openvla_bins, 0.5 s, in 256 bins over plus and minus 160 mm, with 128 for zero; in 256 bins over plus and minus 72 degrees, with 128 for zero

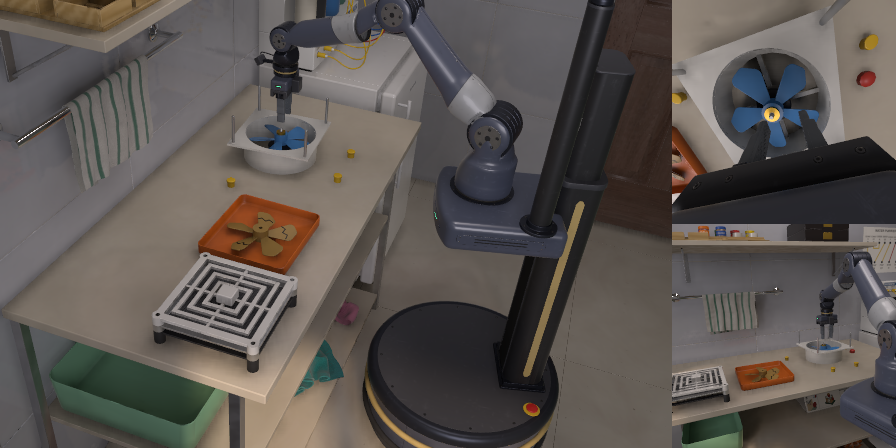R -145 -308 2062, -7 81 58, 26 -55 80, 44. Base. Camera 1087, 7 -81 -58

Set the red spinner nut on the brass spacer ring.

153 80 192 128 128 128 101 128 128 128
